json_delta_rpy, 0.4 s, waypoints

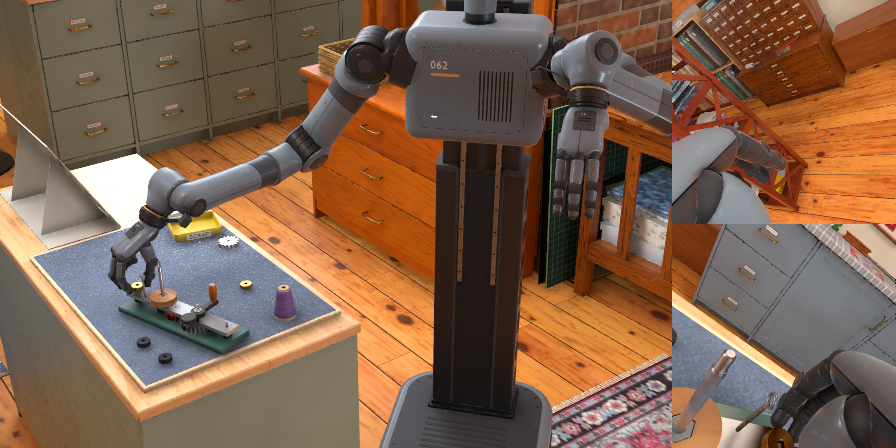R 413 -668 70, 0 1 -100, 72 -70 -1, 25, tips 17 26 124, 25 68 124, 6 67 124, -13 41 58. L 564 218 442, 0 1 -100, -100 1 0, 96, tips 17 13 122, 29 -106 123, 6 -107 125, -18 -107 121. Base. Camera 1977 253 1094, -85 -26 -45, -27 96 -3

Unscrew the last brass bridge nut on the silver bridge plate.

{"right": {"position": {"x": 2.8, "y": -0.4, "z": 0.1}, "rotation": {"roll": -0.4, "pitch": 0.2, "yaw": -45.0}, "grip": 0.22, "thumb": {"thumb_x": -0.1, "thumb_y": 2.4, "thumb_z": -0.4}, "index": {"index_x": 0.0, "index_y": -3.4, "index_z": 0.6}, "middle": {"middle_x": 0.0, "middle_y": -2.7, "middle_z": 0.0}, "ring": {"ring_x": 0.0, "ring_y": -1.0, "ring_z": 9.0}}, "left": {"position": {"x": 0.8, "y": -0.3, "z": -0.3}}}
